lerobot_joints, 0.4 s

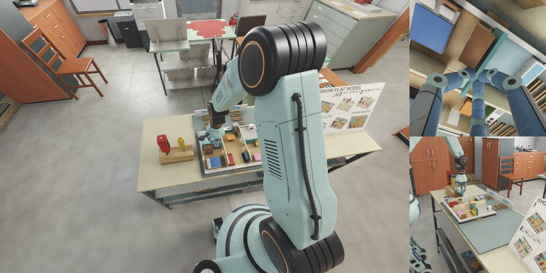R joints -9 35 113 0 29 8, 437 78 105, -3 1 -100, 100 1 -3, 1, tips 0 -12 147, 5 4 146, -5 4 146. Torso joints 314. Base. Camera 39 198 774, 55 -9 -83, -17 -99 0
{"j1.pos": -9.4, "j2.pos": 34.9, "j3.pos": 113.0, "j4.pos": 0.3, "j5.pos": 28.9, "j6.pos": 8.5, "grip.pos": 1, "thumb_x.pos": 0.0, "thumb_y.pos": -11.7, "thumb_z.pos": 146.6, "index_x.pos": 5.1, "index_y.pos": 4.4, "index_z.pos": 145.8, "middle_x.pos": -5.2, "middle_y.pos": 4.4, "middle_z.pos": 145.5, "t1.pos": 313.6, "forward.pos": 0.0, "left.pos": 0.0, "turn_left.pos": 0.0}

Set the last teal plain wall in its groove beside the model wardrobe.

{"j1.pos": -9.6, "j2.pos": 35.9, "j3.pos": 112.8, "j4.pos": -2.1, "j5.pos": 28.4, "j6.pos": 11.3, "grip.pos": 13, "thumb_x.pos": 0.0, "thumb_y.pos": 9.7, "thumb_z.pos": 133.6, "index_x.pos": -18.7, "index_y.pos": -10.4, "index_z.pos": 126.1, "middle_x.pos": 17.9, "middle_y.pos": -10.4, "middle_z.pos": 126.8, "t1.pos": 313.6, "forward.pos": 0.0, "left.pos": 0.0, "turn_left.pos": 0.0}
